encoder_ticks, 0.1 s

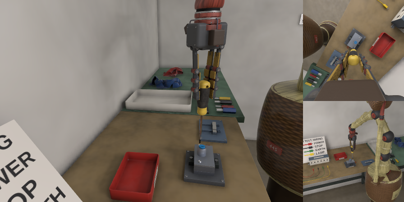R joints 1 -5 34 104 0 47 -100, 492 -10 238, 0 -1 -100, 99 16 0, 31. Torso joints 258. Camera 753 448 412, -22 -91 -36, -97 25 -4
2061,1992,2431,3231,2043,2582,909,31,258

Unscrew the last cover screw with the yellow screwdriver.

2053,1992,2423,3225,2042,2600,1192,0,258
